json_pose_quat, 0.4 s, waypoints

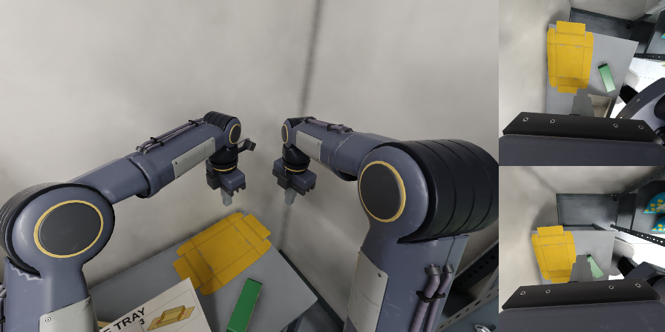R 467 -249 311, 0 0 -100, -91 -42 0, 0. L 491 -72 330, 0 0 -100, -91 -42 0, 0. Base. Camera 56 -23 794, 76 -20 -62, -25 -97 0
{"right": {"position": [0.467, -0.249, 0.311], "rotation": [0.000, -0.842, 0.540, 0.000], "gripper": 0.000}, "left": {"position": [0.491, -0.072, 0.330], "rotation": [0.000, -0.841, 0.540, -0.001], "gripper": 0.000}, "base": [0.000, 0.000, 0.000]}

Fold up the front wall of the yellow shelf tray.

{"right": {"position": [0.458, -0.193, 0.180], "rotation": [-0.020, -0.834, 0.552, 0.014]}, "left": {"position": [0.545, -0.065, 0.191], "rotation": [-0.031, -0.841, 0.540, -0.007]}}
